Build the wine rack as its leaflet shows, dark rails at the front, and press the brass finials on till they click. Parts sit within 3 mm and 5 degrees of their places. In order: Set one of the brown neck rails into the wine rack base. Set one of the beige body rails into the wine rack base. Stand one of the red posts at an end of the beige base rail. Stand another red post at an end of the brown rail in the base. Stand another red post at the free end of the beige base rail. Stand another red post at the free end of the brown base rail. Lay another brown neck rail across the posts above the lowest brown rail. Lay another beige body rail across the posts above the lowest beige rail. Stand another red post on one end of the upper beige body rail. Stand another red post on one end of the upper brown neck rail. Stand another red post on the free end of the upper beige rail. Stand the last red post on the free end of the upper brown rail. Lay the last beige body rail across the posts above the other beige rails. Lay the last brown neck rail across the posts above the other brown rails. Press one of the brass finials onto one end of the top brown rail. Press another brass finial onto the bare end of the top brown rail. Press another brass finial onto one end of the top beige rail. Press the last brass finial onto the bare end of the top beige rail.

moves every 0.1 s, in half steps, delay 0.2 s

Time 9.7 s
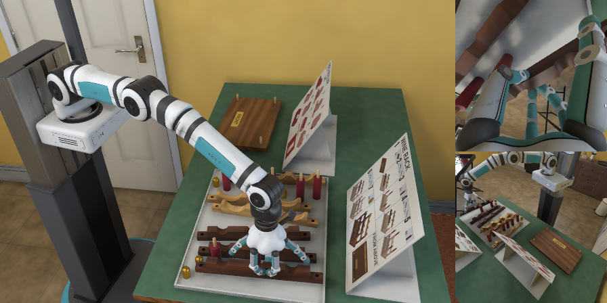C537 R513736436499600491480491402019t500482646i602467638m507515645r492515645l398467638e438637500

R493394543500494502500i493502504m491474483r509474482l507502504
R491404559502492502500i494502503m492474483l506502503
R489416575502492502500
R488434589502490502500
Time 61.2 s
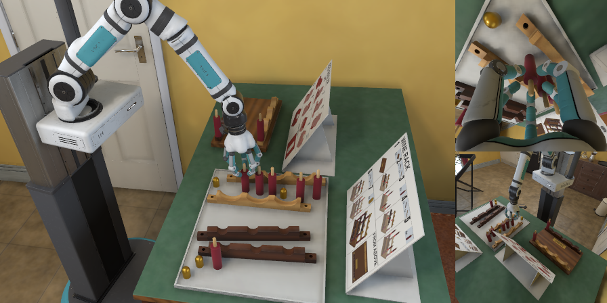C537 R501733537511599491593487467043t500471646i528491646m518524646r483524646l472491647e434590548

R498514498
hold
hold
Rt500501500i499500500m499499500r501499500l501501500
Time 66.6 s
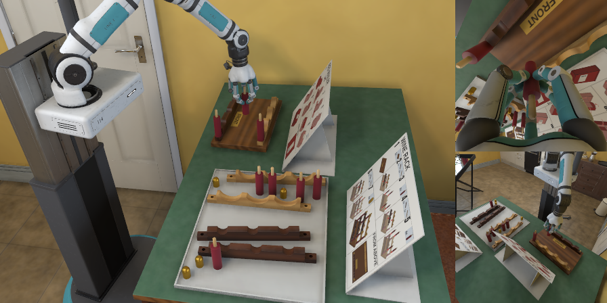C537 R506714626507600494594491468021t500482645i517494645m511515645r489515645l483494646e433585593

B495548500
B495548499
B495547499
B495543499
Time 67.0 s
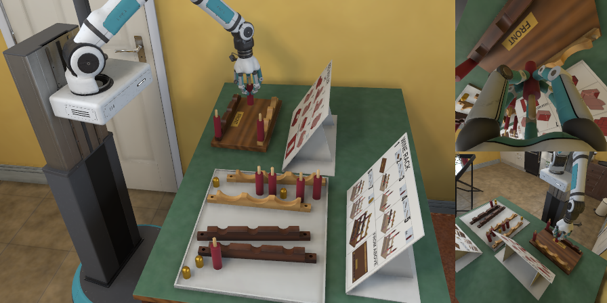C537 R512715645507600494594491468021t500482645i517494645m511515645r489515645l483494646e438585610

B496538500
B497530500
B498522500
B499512500
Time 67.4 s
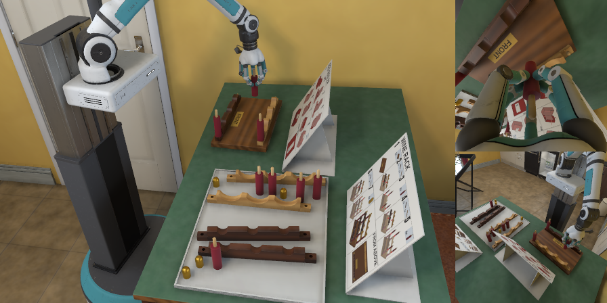C537 R517714662507600494594491468021t500482645i517494645m511515645r489515645l483494646e443585628

hold
hold
hold
hold
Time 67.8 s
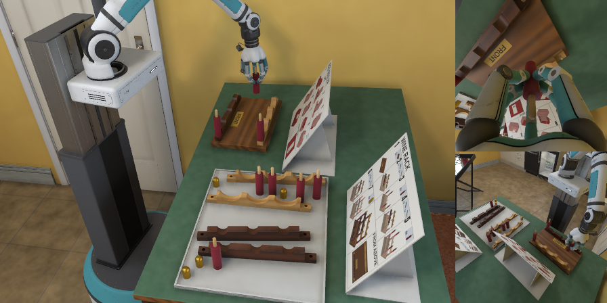C537 R518714666507600494594491467021t500482645i517494645m511515645r489515645l483494646e445585634

hold
hold
hold
hold
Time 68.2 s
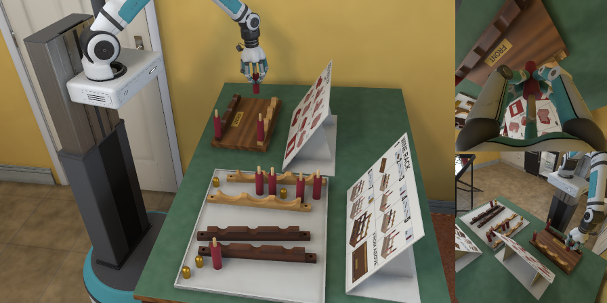C537 R518714666507600494594491467021t500482645i517494645m511515645r489515645l483494646e445585634

R509502505
R524506515
R545512527
R560516535
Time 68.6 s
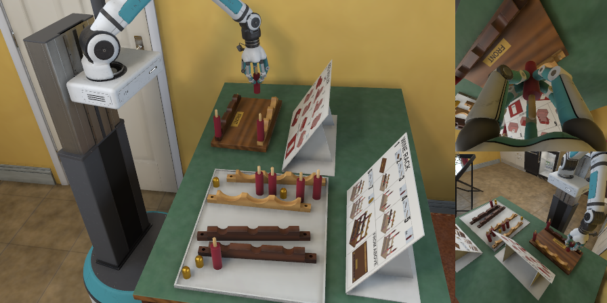C537 R520715667507600494594491467021t500482645i517494645m511515645r489515645l483494646e446586634

R566518538500498500500
R564516536
R549512528
R532508520
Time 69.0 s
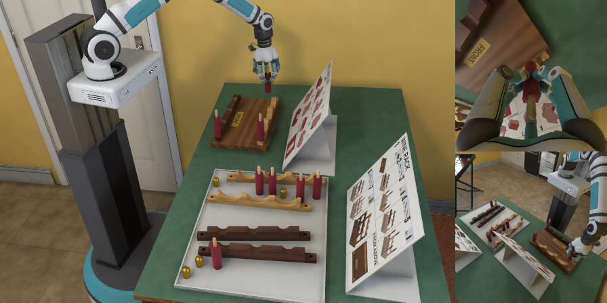C537 R533719675507600493594492468021t500482645i517494645m511515645r489515645l483494646e452598638

R515502510
hold
hold
hold
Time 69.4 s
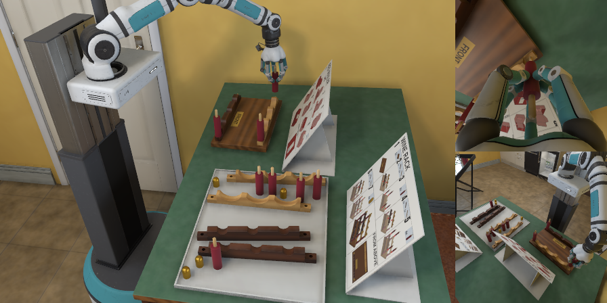C537 R540721679507600493594491468021t500482645i517494645m511515645r489515645l483494646e456609640

R496504498500500498500
R496514498
R496520500
R496520500
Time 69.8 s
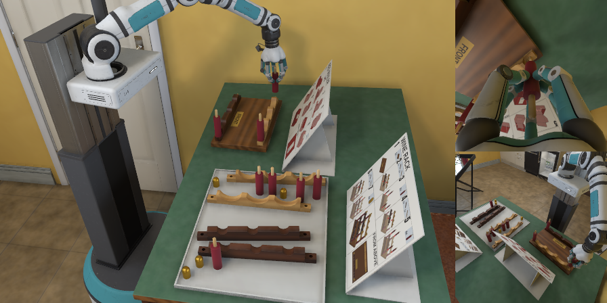C537 R540721679507600494594491468021t500482645i517494645m511515645r489515645l483494646e456609640

R498518500
R498516498
R496514498
R496512498
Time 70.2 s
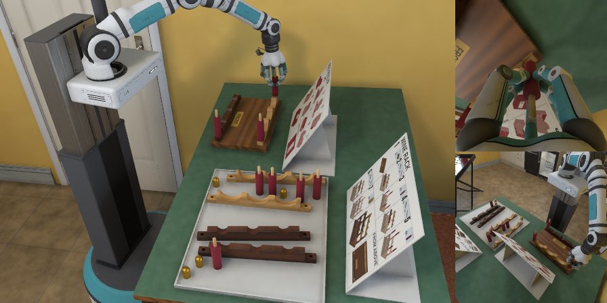C537 R540727679508599494594491468021t500482645i517494645m511515645r489515645l483494646e457612641

R496512500
R496512500t500529478i461512465m476467466r523466466l540513463
R496512498
R498510498
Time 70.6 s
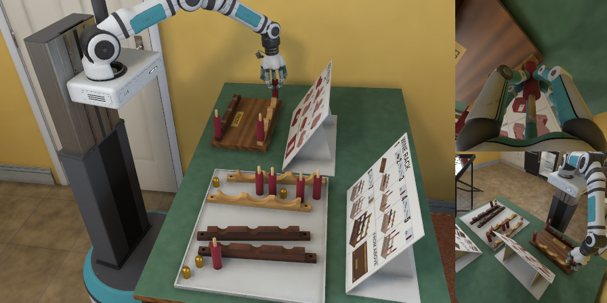C537 R540730679508599494594491468021t500482645i517494645m511515645r489515645l483494646e458614641

R498506498
Ri460512464m476467465r524466465l541513462
hold
hold
Rt500516490i477507485m486481485r514480485l524508484
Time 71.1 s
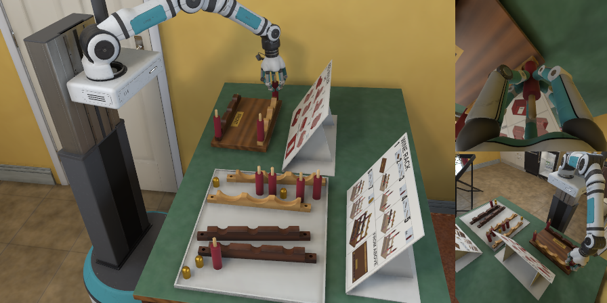C537 R540732679508599494594491468021t500482645i517494645m511515645r489515645l483495646e458616641

Rt500501500i499500500m500499500r500499500l501500500
Rt500499500i501500500m500501500r499500500l499500500
hold
Rt500500499m500500499r500500499l500500499
Rt500499499i500500499
Rt500495500i504499500m503503500r498504500l496499500
Rt500491501i508497500m505507500r495507500l491497500
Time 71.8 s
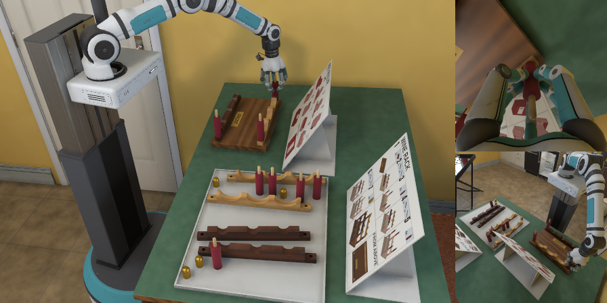C537 R540732679508599494594491468026t500480645i520494646m512517646r487517646l480494646e458616641

Ri509497500
Rt500496501i505498501m503504501r497504501
Rl498499501
hold
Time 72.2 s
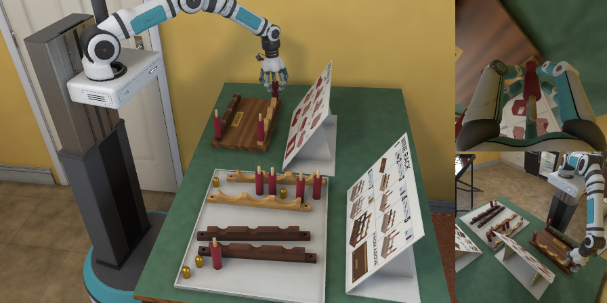C537 R540733678508599494594491468041t500471646i527491646m517523646r483523646l473491646e458616641

R496486500
R496470500
R496446496
R495422487
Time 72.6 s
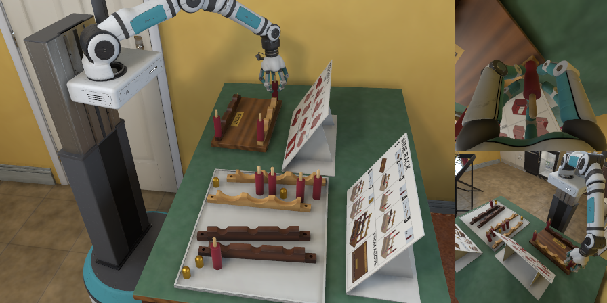C537 R540731679508599494594491468043t500471646i528491647m517524647r483524647l472491647e458615641

R493404475
R489402458
R487414438
R483430420500498500500
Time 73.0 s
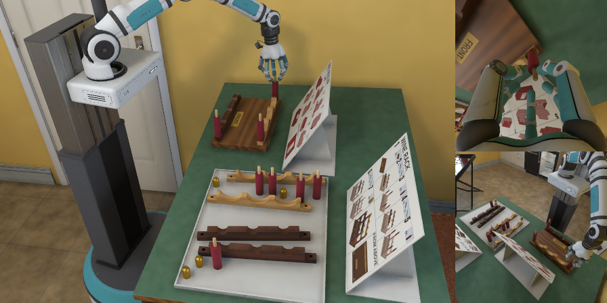C537 R539714675508599494594490468043t500471646i528491647m517524647r483524647l472491647e455604639

R480448407
R479466399
R478482395500498500500
R478494393500498498500
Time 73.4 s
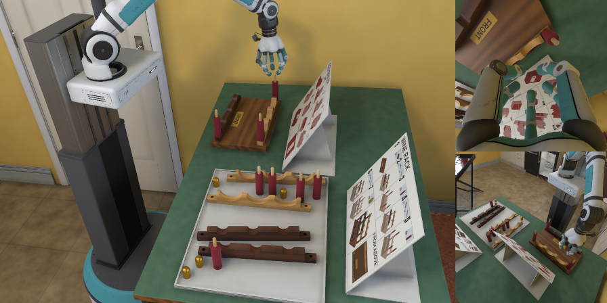C537 R536701657508599494595490469043t500471646i528491647m517524647r483524647l472491647e450588629

R478504393500498498500
R478510393
R478514395500498500500
R478516395500498498500
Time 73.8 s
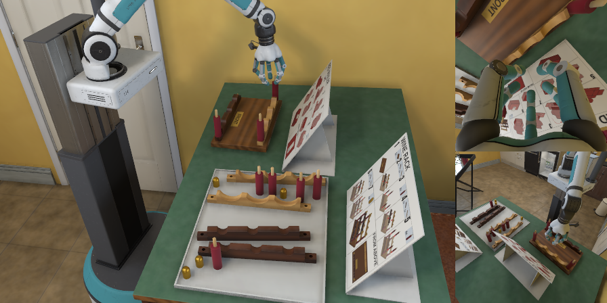C537 R532701634510599495595489471043t500471646i528491647m517524647r483524647l472491647e446579618

R478516395500498498500
R478518395
R480518395498498498500
R478516393498496498500
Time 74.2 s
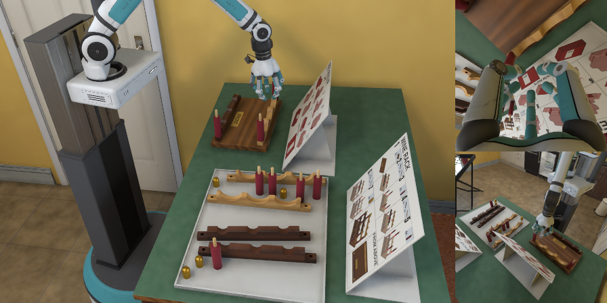C537 R528705612510599496595489472043t500471646i528491647m517524647r483524647l472491647e444575608

R478516393
R478518395500498498500
R478518395500498498500
R478516395
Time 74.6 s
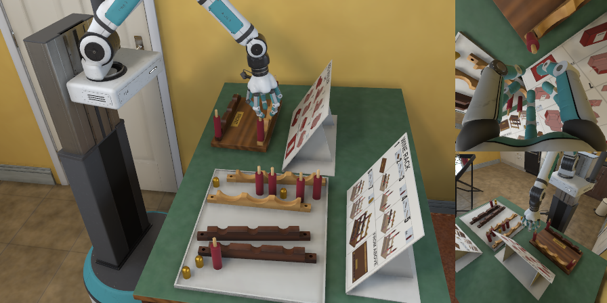C537 R524709589512599496596488474043t500471646i528491647m517524647r483524647l472491647e444575598

R480516395500498500500
R480516395500498498500
R478518395500498498500
R476518395
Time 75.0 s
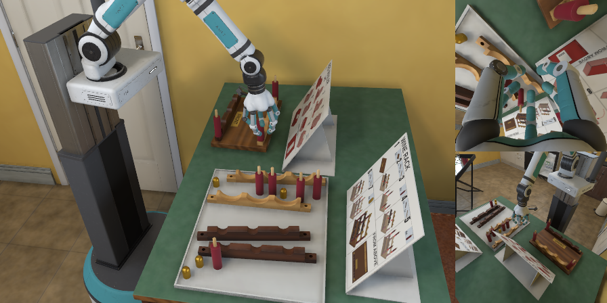C537 R520712569512599497596487475043t500471646i528491647m517524647r483524647l472491647e444576587

R478516397498498500500
R481516401498498498500
R484514416
R487510438
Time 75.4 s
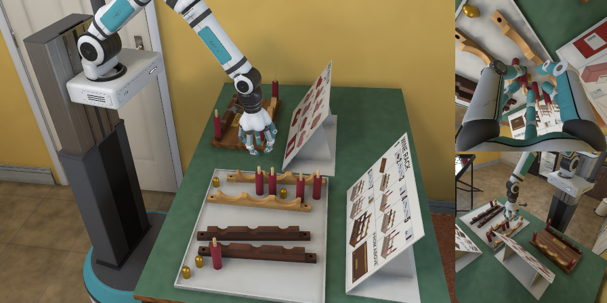C537 R515717544513599497596486477043t500471646i528491647m517524647r483524647l472491647e443580575

R490504465
R494500485
hold
hold
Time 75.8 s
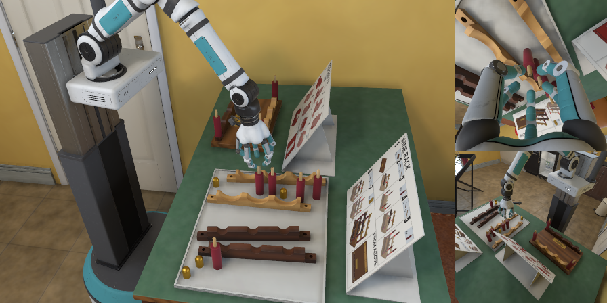C537 R513719532514599497596486477043t500471646i528491647m517524647r483524647l472491647e443583568

hold
hold
hold
R500498502
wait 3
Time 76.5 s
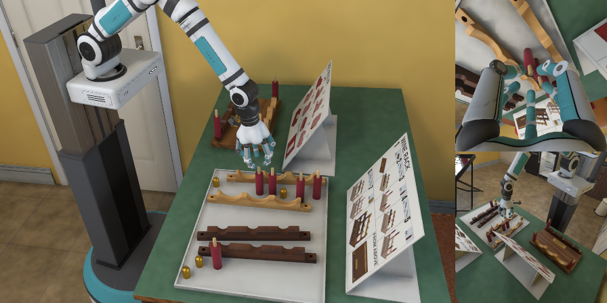C537 R513719532514599497596486477043t500471646i528491647m517524647r483524647l472491647e443583568

R498516500500498500500
R498536500
R498556500
R498564500
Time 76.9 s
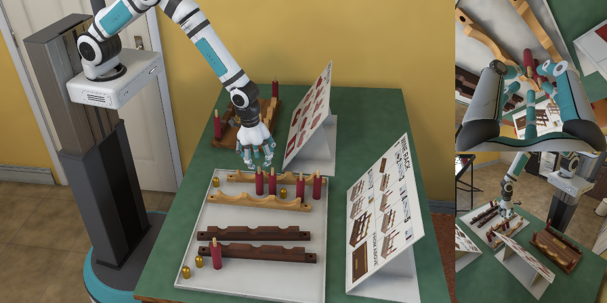C537 R513722532514599497597486478043t500471646i528491647m517524647r483524647l472491647e444584568

R498562500500500500500
R498552502
R498538502
R498528500
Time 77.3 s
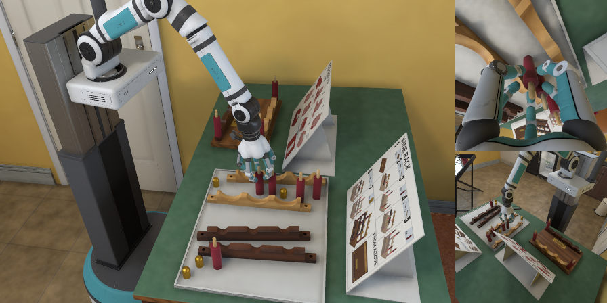C537 R514735532513599497597486478043t500471646i528491647m517524647r483524647l472491647e449592565

R498514500
hold
hold
Rt500501500i498501500m499499500r501499500l502501500
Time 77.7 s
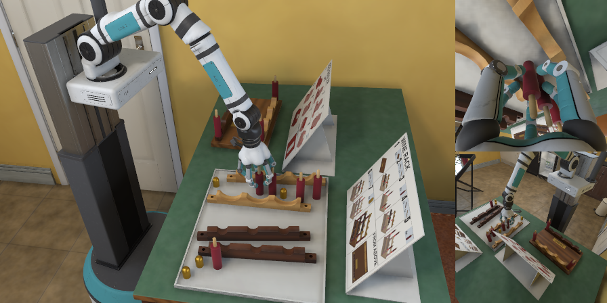C537 R514740533513599497597486478043t500471646i528491647m517524647r483524647l472491647e451597564

Rt500505500i495502500m497496500r503496500l506502500
Rt500508500i492503500m495493500r505493500l509503500
Rt500510500i490503500m494491500r507491500l510503500
Rt500505500i494502500m497496500r503495500l506502500
Rt500505500i494502499m497495499r504495499l505502499
